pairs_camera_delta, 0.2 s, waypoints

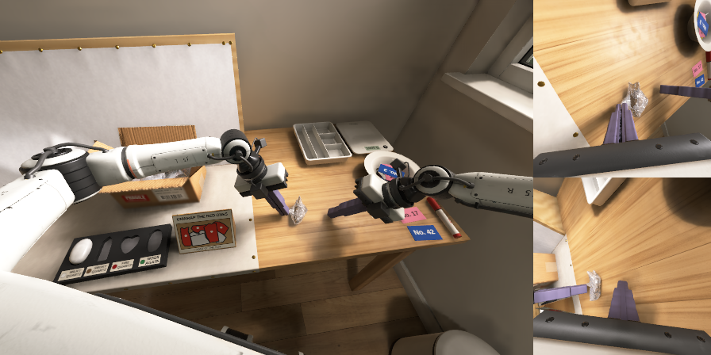R 198 105 589, -55 37 75, 74 63 23, 0. L 51 98 588, 46 64 62, 88 -22 -42, 2. Base. Head 15 48. Camera 529, 0 -67 -74

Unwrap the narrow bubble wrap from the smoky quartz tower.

R: position x=-5 y=-3 z=-3 rotation rx=+0.0 ry=-0.3 rz=-1.1 grip=+30 | L: position x=+0 y=+0 z=+0 grip=-1 | base forward=+0 left=+0 turn_left=+0.0
